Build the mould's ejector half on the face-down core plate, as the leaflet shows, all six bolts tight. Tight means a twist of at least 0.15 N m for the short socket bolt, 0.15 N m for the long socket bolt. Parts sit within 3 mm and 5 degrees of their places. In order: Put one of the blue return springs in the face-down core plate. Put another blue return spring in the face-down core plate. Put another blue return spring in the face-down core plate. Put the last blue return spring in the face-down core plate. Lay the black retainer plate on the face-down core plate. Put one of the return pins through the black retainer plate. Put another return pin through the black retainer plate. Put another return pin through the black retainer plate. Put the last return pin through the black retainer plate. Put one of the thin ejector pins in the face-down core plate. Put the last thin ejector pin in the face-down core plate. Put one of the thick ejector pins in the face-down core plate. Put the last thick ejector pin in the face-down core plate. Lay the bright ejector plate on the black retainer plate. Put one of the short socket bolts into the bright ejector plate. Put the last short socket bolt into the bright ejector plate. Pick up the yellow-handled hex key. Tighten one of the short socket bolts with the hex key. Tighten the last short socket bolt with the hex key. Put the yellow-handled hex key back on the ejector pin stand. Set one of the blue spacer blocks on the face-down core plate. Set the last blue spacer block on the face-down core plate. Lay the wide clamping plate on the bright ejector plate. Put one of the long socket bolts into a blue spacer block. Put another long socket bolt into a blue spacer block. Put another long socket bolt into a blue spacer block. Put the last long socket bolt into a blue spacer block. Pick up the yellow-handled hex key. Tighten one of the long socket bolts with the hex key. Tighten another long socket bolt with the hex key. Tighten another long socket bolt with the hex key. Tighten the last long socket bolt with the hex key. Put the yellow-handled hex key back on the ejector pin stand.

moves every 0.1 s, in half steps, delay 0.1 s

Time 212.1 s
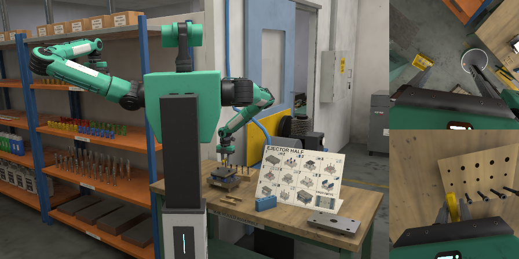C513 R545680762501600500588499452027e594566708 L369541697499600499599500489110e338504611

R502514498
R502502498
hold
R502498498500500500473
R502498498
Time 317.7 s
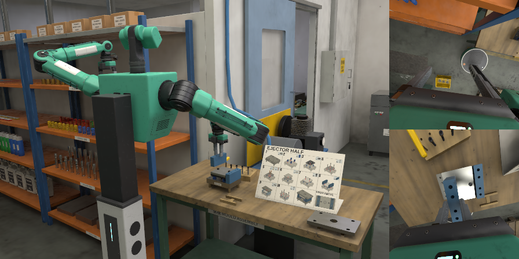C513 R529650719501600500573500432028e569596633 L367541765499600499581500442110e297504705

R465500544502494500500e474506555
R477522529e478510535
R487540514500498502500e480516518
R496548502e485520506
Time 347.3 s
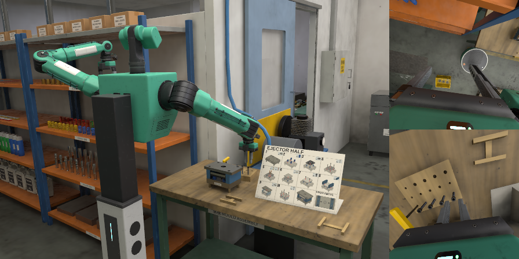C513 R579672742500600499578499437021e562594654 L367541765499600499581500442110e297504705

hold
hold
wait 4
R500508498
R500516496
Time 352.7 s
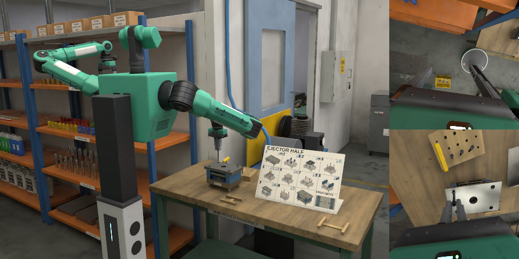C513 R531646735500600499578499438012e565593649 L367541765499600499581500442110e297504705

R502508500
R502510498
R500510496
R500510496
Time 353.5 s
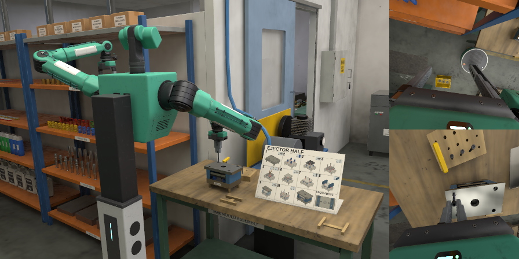C513 R532651735501600500578499437012e564595648 L367541765499600499581500442110e297504705

R502508498
R500508498
R500508496
R500510496
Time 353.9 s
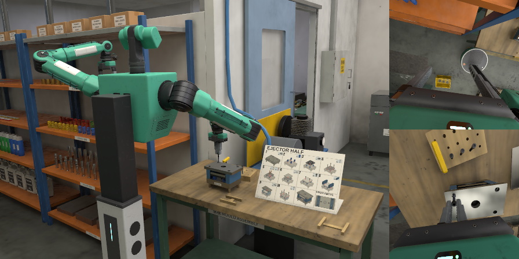C513 R532653735501600500578499437012e564596648 L367541765499600499581500442110e297504705

R502510498
R502508498
R500508498
R500510496
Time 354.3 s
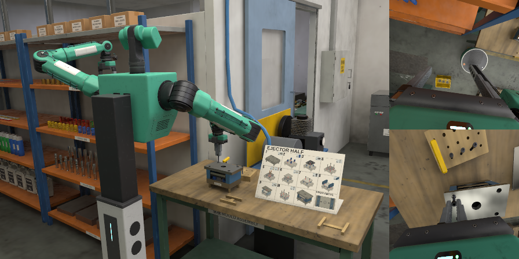C513 R532655735501600500578499437012e563597648 L367541765499600499581500442110e297504705

R500510496
R502508498
R502508498
R500510498
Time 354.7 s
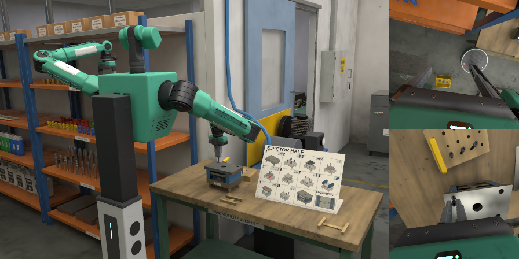C513 R532658735501600500578499437012e563598648 L367541765499600499581500442110e297504705

R500510496
R500508496
R502508498
R502508498
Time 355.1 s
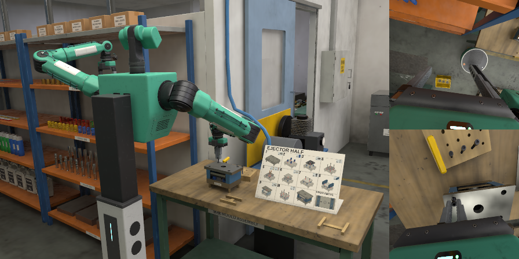C513 R532660735501600500578499437012e562599648 L367541765499600499581500442110e297504705

R500510498
R500510498
R500508496
R502508496
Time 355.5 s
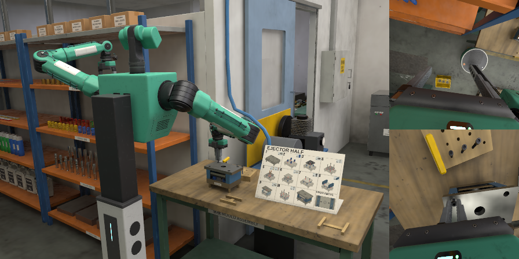C513 R532663735501600500578499437012e562599648 L367541765499600499581500442110e297504705

R502510498
R500510498
R500506498
R502502496
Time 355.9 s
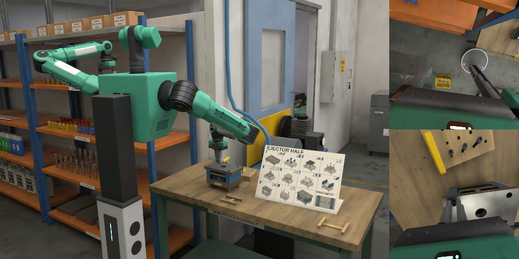C513 R532665735501600500578499437012e561600648 L367541765499600499581500442110e297504705

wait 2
R500498496
hold
R500500496
R500502498
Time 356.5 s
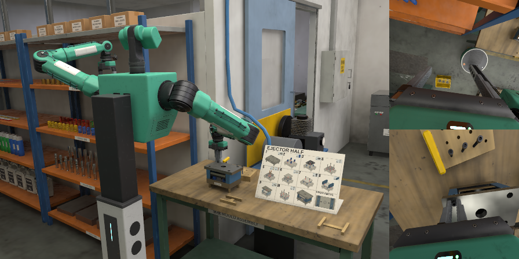C513 R532665735501600500578499437012e561600647 L367541765499600499581500442110e297504705

R500502498
R500502498500500500510
R500500498500500500509
hold
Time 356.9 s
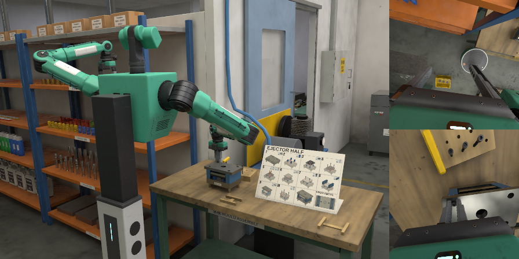C513 R532666735501600500578499437021e561601648 L367541765499600499581500442110e297504705

hold
hold
hold
R502486496
R504472498
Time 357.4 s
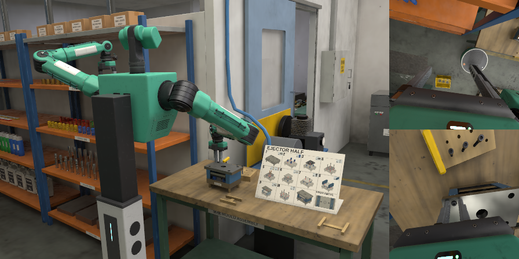C513 R532666735501600499578499437021e561601648 L367541765499600499581500442110e297504705

R521466504
R541470509
R569492518
R587516524
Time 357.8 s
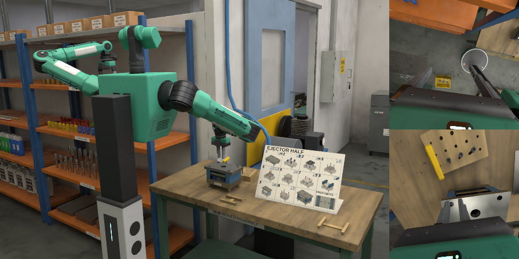C513 R540660738501600500578499437021e563597648 L366541765499600499581500442110e297504705

R596528527
R596528527
R583524525502498500500
R571522520
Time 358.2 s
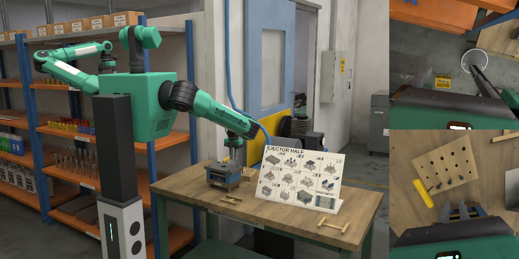C513 R558666743501600499578499437021e563595651 L367541765499600499581500442110e297504705

R556522516
R544524511500500500500
R527524505
R510520501
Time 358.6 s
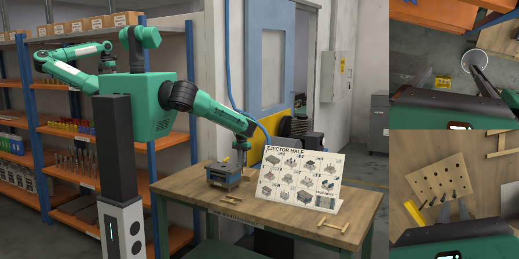C513 R570671747500600499578499438021e560594656 L367541765499600500581500442110e297504705

R504514498
R502506498
hold
hold
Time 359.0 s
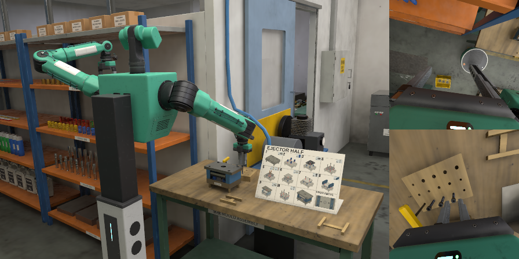C513 R570674747500600499578499438021e558595658 L367541765499600499581500442110e297504705

hold
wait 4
R500508498
R500518498
R498522498
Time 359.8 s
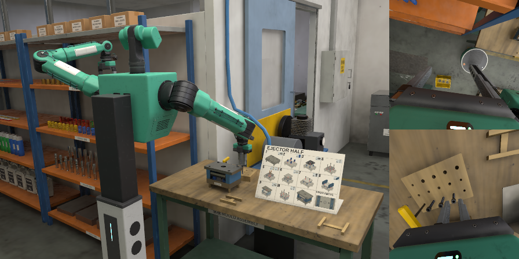C513 R570676747500600499578499438021e558595658 L367541765499600499581500442110e297504705

R500518498
hold
R502500496
R502498496502500500479
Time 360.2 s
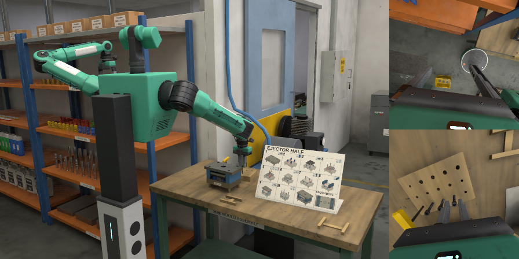C513 R570679747500600499578499438021e556597659 L367541765499600499581500442110e297504705

hold
hold
hold
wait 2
R500486496
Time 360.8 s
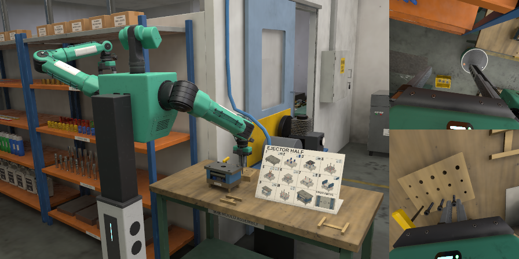C513 R570679747501600500578499438012e557597659 L367541765499600499581500442110e297504705

R500472496
R500462496
R500456496
R497446488
